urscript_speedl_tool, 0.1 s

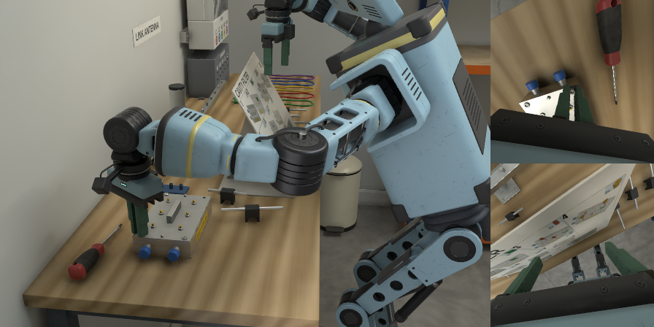R 85 334 1401, 0 100 0, 43 0 90, 110. L -213 530 870, 0 100 1, -74 0 67, 9. Base. Camera 1468, 0 41 91, 100 1 0

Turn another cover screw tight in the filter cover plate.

speedl(in_tool([0.000, 0.000, 0.000, 0.00, 0.00, 0.00]), a=5) # right
rq_move(0) # right
speedl(in_tool([0.000, 0.000, 0.000, 0.00, -0.01, 2.08]), a=5) # left
rq_move(254) # left
set_base([0.000, 0.000, 0.00])
